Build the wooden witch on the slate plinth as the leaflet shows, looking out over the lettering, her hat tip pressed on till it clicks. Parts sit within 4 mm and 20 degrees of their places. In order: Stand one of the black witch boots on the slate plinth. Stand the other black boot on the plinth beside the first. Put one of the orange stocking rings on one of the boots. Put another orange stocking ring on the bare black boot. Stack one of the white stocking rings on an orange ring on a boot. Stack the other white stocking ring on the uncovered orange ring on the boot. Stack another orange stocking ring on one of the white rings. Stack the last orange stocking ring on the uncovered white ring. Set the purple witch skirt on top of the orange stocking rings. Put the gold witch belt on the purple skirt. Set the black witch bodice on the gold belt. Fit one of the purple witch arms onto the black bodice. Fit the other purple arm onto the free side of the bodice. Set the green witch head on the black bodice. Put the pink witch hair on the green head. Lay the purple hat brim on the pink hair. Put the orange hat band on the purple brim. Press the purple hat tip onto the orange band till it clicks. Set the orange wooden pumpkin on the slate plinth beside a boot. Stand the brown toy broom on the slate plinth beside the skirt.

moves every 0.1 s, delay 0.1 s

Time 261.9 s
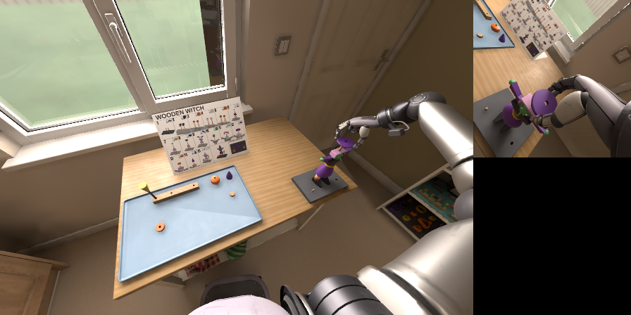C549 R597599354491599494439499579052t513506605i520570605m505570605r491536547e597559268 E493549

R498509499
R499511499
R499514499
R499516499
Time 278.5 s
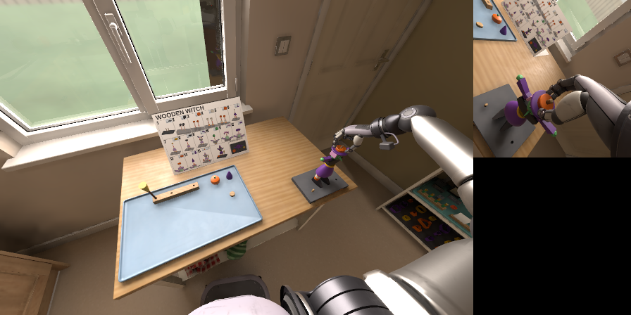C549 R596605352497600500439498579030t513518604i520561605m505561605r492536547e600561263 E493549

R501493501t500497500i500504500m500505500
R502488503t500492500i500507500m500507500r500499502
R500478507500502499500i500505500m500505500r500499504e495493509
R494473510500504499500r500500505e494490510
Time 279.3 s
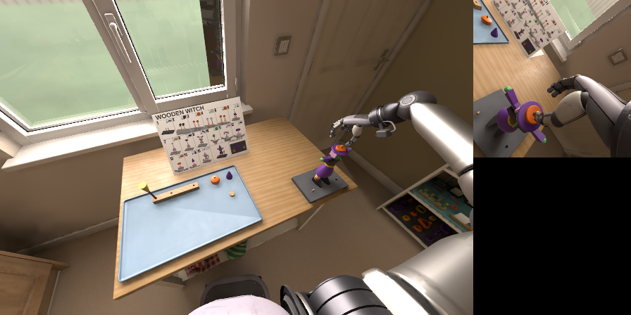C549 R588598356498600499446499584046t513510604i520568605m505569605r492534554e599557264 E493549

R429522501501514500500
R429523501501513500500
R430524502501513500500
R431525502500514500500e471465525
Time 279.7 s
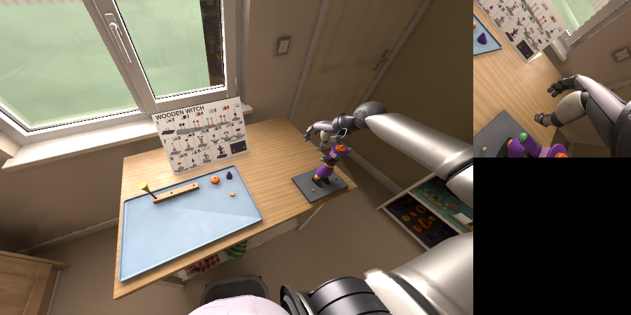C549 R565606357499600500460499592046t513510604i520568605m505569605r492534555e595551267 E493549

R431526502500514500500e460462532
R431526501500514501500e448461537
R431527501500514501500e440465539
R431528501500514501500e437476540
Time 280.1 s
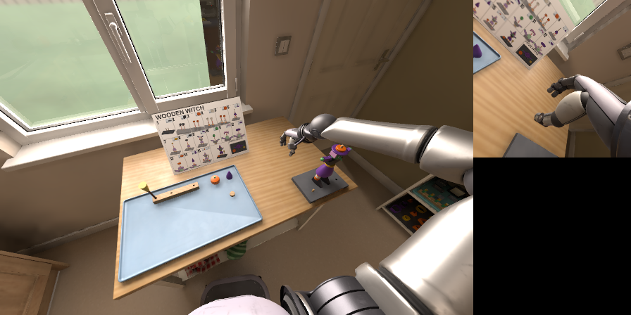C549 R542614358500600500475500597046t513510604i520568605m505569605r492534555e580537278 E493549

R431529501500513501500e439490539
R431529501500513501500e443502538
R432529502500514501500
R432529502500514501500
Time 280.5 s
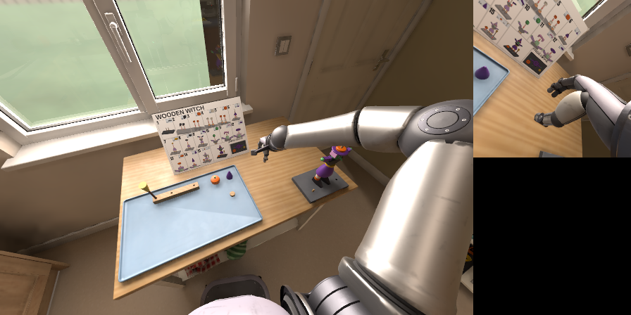C549 R520624359500600500490500599046t513510604i520568605m505569605r492534555e560536291 E493549

R433530502501514500500
R435531501501513500500
R443532501500511500500
R454532500500509500500
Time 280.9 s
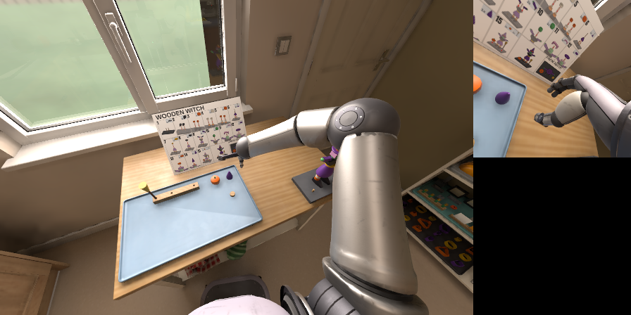C549 R498635360500600500506500600046t513510604i520568605m505569605r492534555e540544301 E493549

R471528500
R484523499
R494514499
R498507499
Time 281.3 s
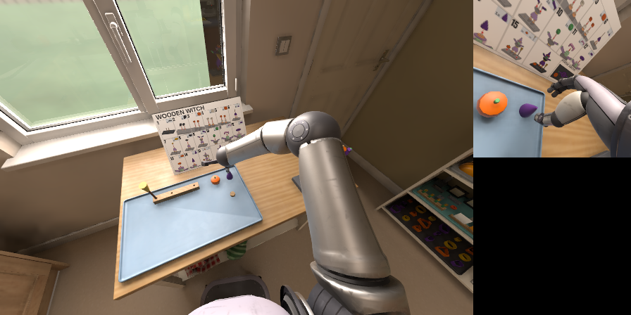C549 R489644360500600500512500599046t513510604i520568605m505569605r492534555e532550304 E493549

hold
hold
R500499499500501500500
hold
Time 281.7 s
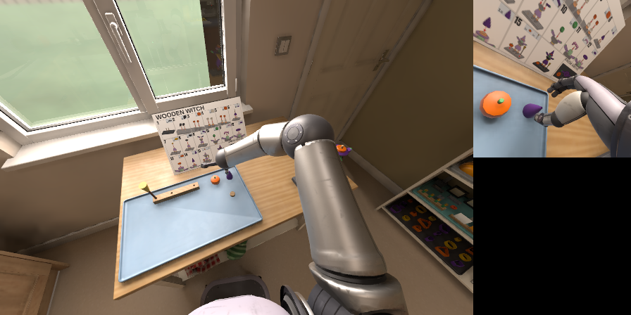C549 R488646360500600500512500599046t513510604i520568605m505569605r492534555e531551304 E493549

hold
hold
hold
R502509497e503506502
R504519495e502512504
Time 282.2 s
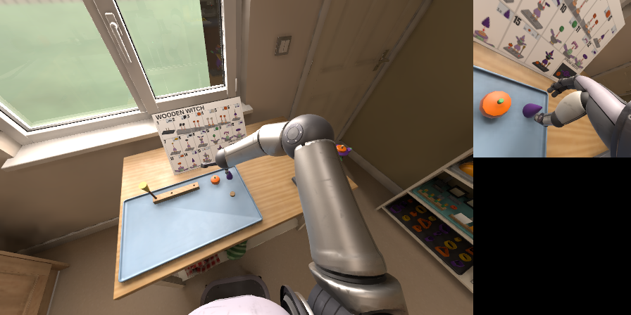C549 R488646360500600500513500599046t513510604i520568605m505569605r492534555e531551304 E493549

R504528495
R502531497
R500528499
R499522499
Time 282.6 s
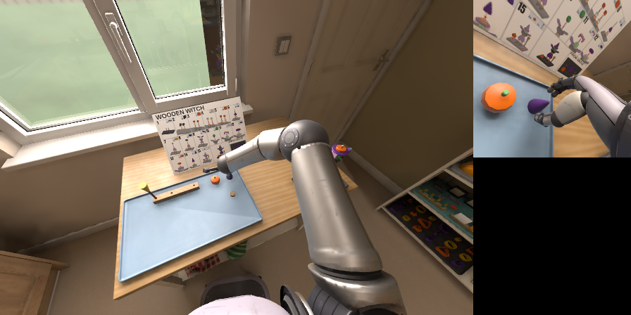C549 R490655359500600499513501599046t513510604i520568605m505569605r492534555e530558306 E493549

R499513499501499500500
hold
R500501499
hold
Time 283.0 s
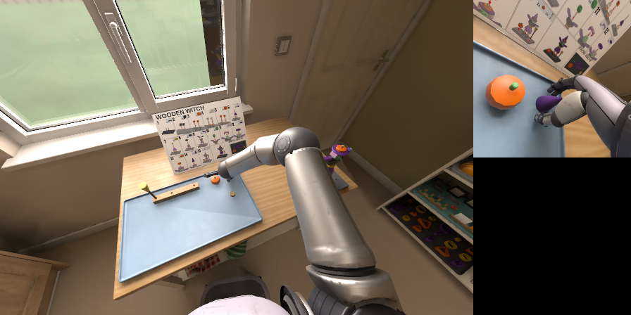C549 R490659359500600500512500599046t513510604i520568605m505569605r492534555e529560306 E493549

hold
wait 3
R501499500
hold
hold
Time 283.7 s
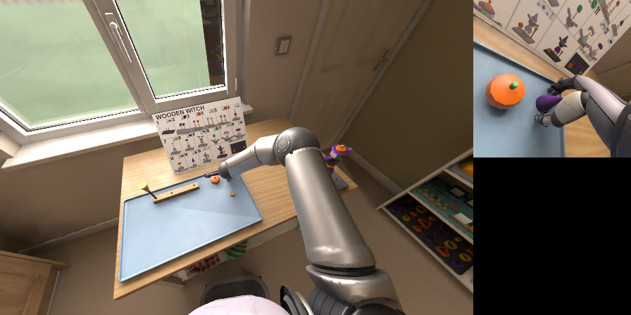C549 R490659359500600500512500599046t513510604i520568605m505569605r492534555e530560306 E493549

hold
R499499499
hold
Rt500504500i500496500m500496500
Rt500505500i500495500m500495500
Ri500495500m500495500
Rt500504500i500495500m500495500
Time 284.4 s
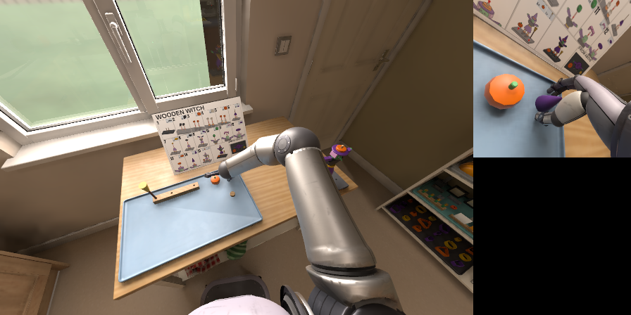C549 R490659359500600500512500599039t513513605i520564605m505565605r492534555e530560306 E493549

Rt499504500i500495500m500495500
Rt499504500i500495500m500495500
Rt500504500i500495500m500495500
Rt500504500i500495500m500495500
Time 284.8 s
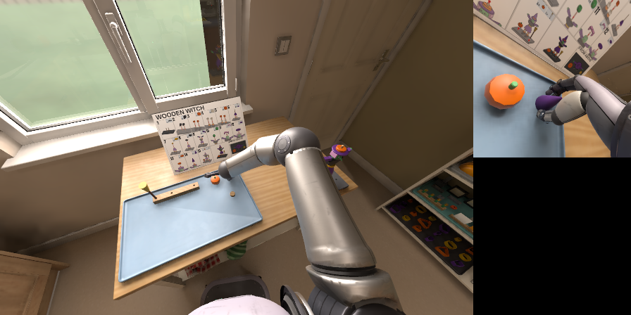C549 R490659359500600500512500599029t512518605i520559605m505559605r492534555e530560306 E493549

Rt501500500i500499500m500495500
Rt500502500i499499500m500499500
Rt501508499i499496499m500498499
Rt501514497i499494498m500496498r500500497
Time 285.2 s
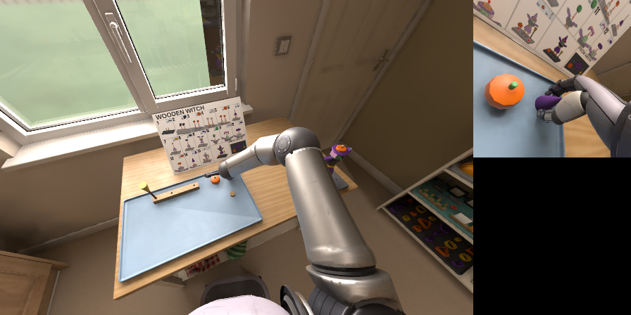C549 R490659359500600500512500599026t513518605i520557606m505556606r492534555e530560306 E493549

R500498499t501511497
R500488499t500512497i499493498m500495498
R502475499i499493499r500500498
R512461499500499500500r500500498
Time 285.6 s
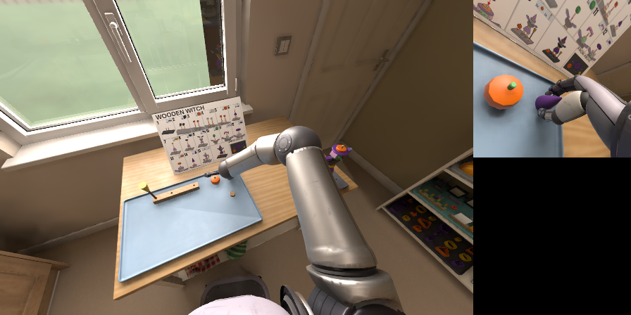C549 R490656359500600500512500599024t512520604i520557605m506556605r492534552e530558306 E493549

R526454498500497500500r500500498
R541453497500494500500t502512497i499493498m499494498r500500498e544461485
R551456497500493500500t502513497r500500498
R557459497500492500500r500500498
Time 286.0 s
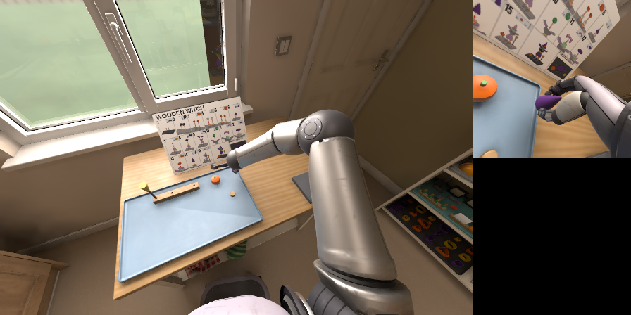C549 R502641359500600500507500600024t512520604i520556606m505555605r492534549e543545301 E493549

R559461497500492500500t501514497i499492498r500501498
R560463496500492500500t501515497m500494498
R560464496500492500500
R561465496500492500500r499501499
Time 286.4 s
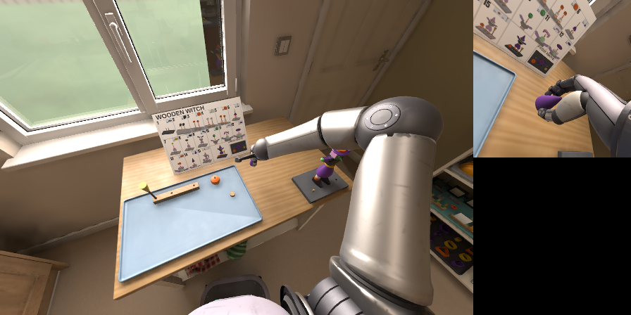C549 R522629358500600501497499600024t512520605i520556606m505555605r492535547e560535291 E493549

R561465496499491500500i499491498e537482462
R562465497500491500500e541490461
R562465498500491499500e551504460
R562465498500491499500e558519459
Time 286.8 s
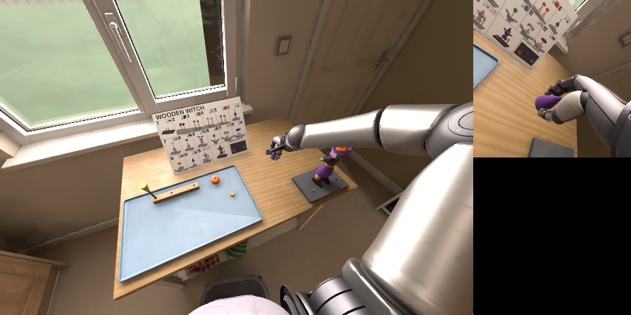C549 R543617357499600501488499599023t512520605i520556606m505555605r491536547e574531278 E493549

R562467497500491499500e559531460
R561468496500491500500e553537462
R561468496500490500500e543539467
R562469496500490500500e533537474
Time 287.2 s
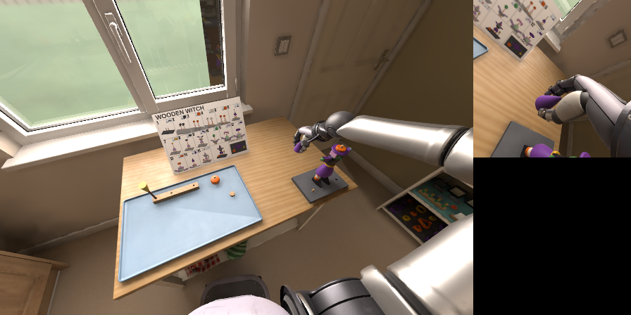C549 R564606357499600501478499598023t512520605i520556606m505555605r491536547e592542265 E493549

R562470496499490499500e524533481
R563471496500491499500
R562473497500491499500
R557478497500492500500
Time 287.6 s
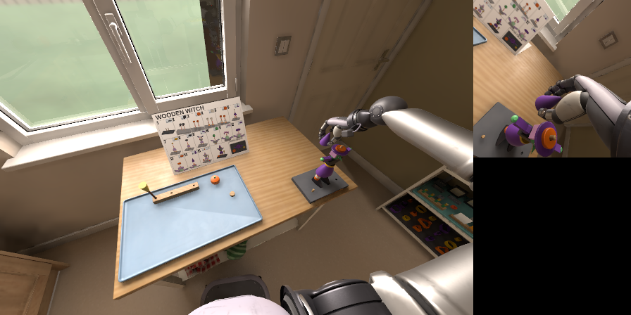C549 R585596355499600501468499595023t512520605i520556606m505555605r491536547e599552260 E493549

R549485497500493500500
R534497498500495499500
R519507499500497499500
R507508500
